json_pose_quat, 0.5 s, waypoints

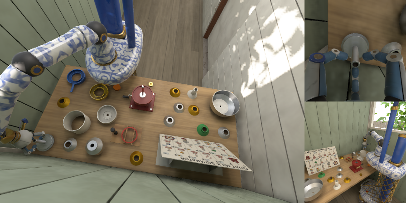R 620 -267 80, -1 1 -100, 28 96 0, 39, tips 0 -28 133, 23 14 132, -24 14 132. Base. Camera 622 351 942, -39 0 -92, -16 99 6
{"arm": {"position": [0.620, -0.267, 0.080], "rotation": [0.005, -0.141, -0.990, -0.002], "gripper": 0.039, "thumb": [0.000, -0.028, 0.133], "index": [0.023, 0.014, 0.132], "middle": [-0.024, 0.014, 0.132]}, "base": [0.000, 0.000, 0.000]}

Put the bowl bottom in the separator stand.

{"arm": {"gripper": 0.012, "thumb": [0.000, -0.017, 0.132], "index": [0.013, 0.008, 0.132], "middle": [-0.012, 0.007, 0.132]}}
